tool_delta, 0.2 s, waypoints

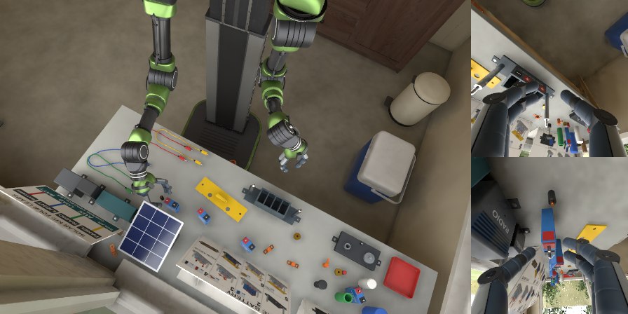R -188 1296 313, 52 82 -25, 44 0 90, 42, tips 0 -30 146, 12 29 147, -12 29 147. L 323 1234 438, 8 97 -25, 98 -3 17, 34, tips 0 26 146, 12 -25 147, -12 -25 147. Base. Camera 2175, 7 93 35, 100 -8 0

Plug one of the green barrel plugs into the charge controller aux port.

R499498523501499502501t500500500i500501500m500501500 L500501500500501500501t500500500i500500500m500500500 B501499500
